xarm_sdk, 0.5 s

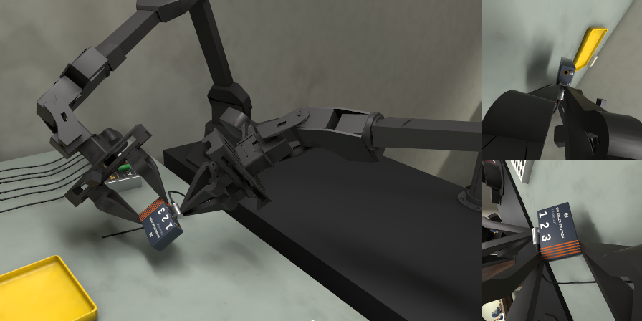R 383 -209 923, -45 55 -70, 72 -24 -65, 45. L 348 -158 938, 73 -40 -55, 62 7 78, 6. Camera 609 343 1257, -53 -75 -40, -82 58 0
right.set_servo_cartesian([383.0, -208.6, 923.3, -137.2, -16.4, 56.6])
right.set_gripper_position(575)
left.set_servo_cartesian([347.8, -157.6, 937.9, 125.3, 17.2, 73.5])
left.set_gripper_position(75)

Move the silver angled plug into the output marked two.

right.set_servo_cartesian([381.1, -205.3, 922.4, -138.5, -18.7, 59.9])
right.set_gripper_position(446)
left.set_servo_cartesian([328.7, -147.6, 956.0, 125.4, 17.0, 73.9])
left.set_gripper_position(425)
